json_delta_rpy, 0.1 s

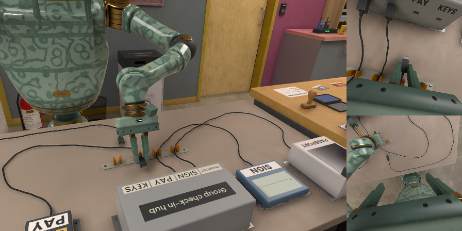R 364 47 365, 0 0 -100, 3 -100 0, 110. L 565 200 36, 42 1 -91, 4 -100 1, 17. Base. Camera 1121 55 464, -82 35 -45, 36 93 5

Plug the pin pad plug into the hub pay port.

{"left": {"position": {"x": 20.1, "y": 1.1, "z": -3.7}, "rotation": {"roll": 0.1, "pitch": -0.1, "yaw": 0.0}, "grip": 0.00}}
